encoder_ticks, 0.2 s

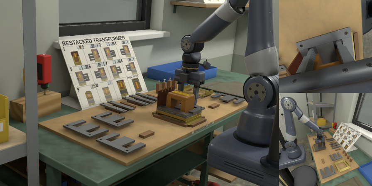R joints 5 18 115 0 48 -96, 368 -28 954, -1 0 -100, -100 -1 1, 54. Torso joints 517. Base. Camera -356 1169 1375, 60 -75 -28, -77 -64 6
2109,2254,3352,2051,2591,955,54,517,0,0,2048

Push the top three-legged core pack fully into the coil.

2156,2251,3342,2051,2604,909,54,517,0,0,2048
